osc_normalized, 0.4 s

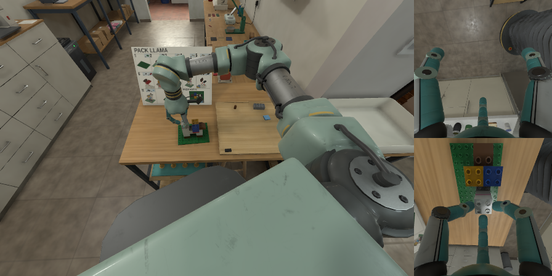R 503 -112 959, -1 -2 -100, -64 77 -1, 28, tips 0 -26 146, 23 14 147, -11 6 142. L 291 449 1166, 0 0 -100, 0 -100 0, 142, tips 0 82 147, 71 -41 147, -71 -41 147. Base. Head -27 56. Camera 89 -30 1437, 50 -25 -83, -45 -89 0

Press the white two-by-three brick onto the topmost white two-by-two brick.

[-0.069, -0.291, 0.237, -0.002, 0.001, 0.041, 0.33, 0.000, -0.030, 0.000, 0.021, 0.012, 0.000, -0.092, 0.050, 0.024, 0.000, 0.000, 0.000, 0.000, 0.000, 0.000, -1.00, 0.000, 0.000, 0.000, 0.000, 0.000, 0.000, 0.000, 0.000, 0.000, 0.000, 0.000, 0.000, 0.000, 0.000]
